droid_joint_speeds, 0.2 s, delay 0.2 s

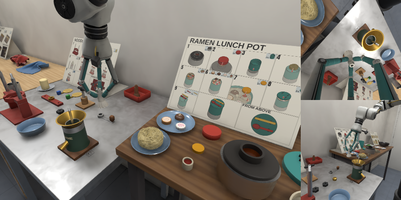R joints 94 33 -122 131 62 -53 -1, 420 19 178, 9 25 -96, -31 93 21, 16, tips 0 -15 198, 12 7 199, -13 7 199. Torso joints 486. Camera 84 -437 441, 72 51 -47, 58 -81 0

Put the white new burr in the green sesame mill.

[0.18, -0.03, 0.02, 0.11, 0.43, 0.11, -0.74, 0.99, 0.000, 0.000, 0.000, 0.000, 0.000, 0.000, 0.000, 0.000, 0.000, 0.000]
